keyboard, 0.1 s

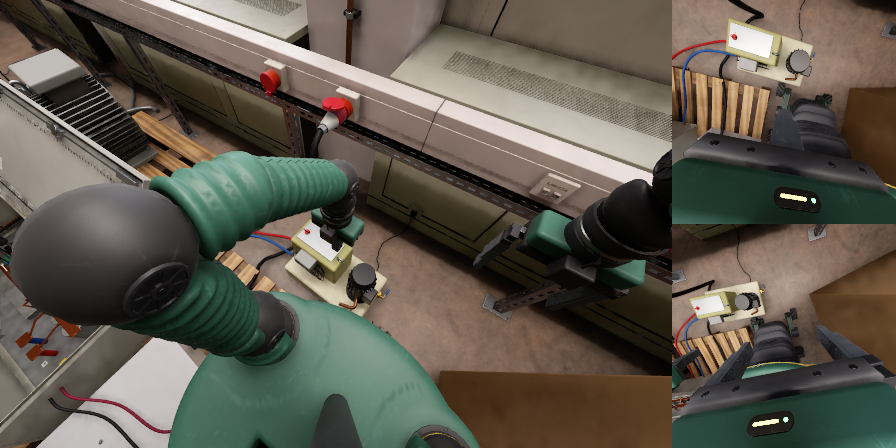R 302 410 127, 0 100 0, 82 0 -57, 110. L 3 595 278, 0 100 0, 82 0 -57, 0. Base. Head 35 60. Camera 1458, 0 87 50, 100 0 0

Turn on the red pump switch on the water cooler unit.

R> a1 f5 L> a1 f6
